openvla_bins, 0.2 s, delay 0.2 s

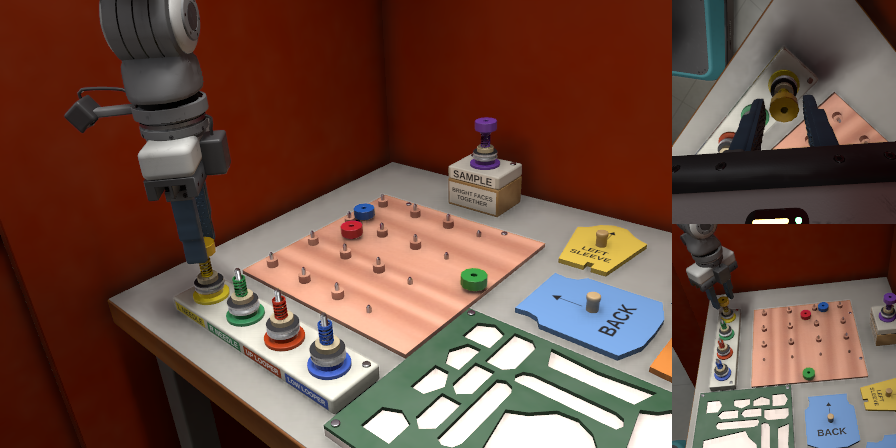R -143 17 636, 9 89 45, -2 -45 89, 36. Base. Camera 368, -9 -89 -45

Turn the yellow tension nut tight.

128 128 128 121 52 90 84 128 128 128
